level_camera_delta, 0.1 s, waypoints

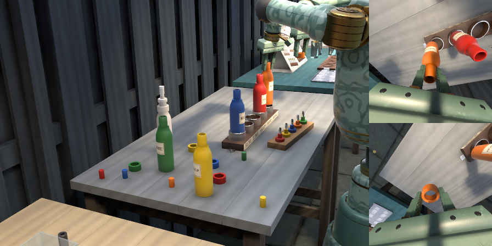R 509 346 1919, -7 99 10, -86 -1 -51, 41. L 333 371 1773, -10 98 18, -87 0 -49, 26. Base. Camera 593, -2 32 95, 100 5 0

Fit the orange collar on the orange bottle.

R497501503500501501490 L497501503500500500474 B500500499
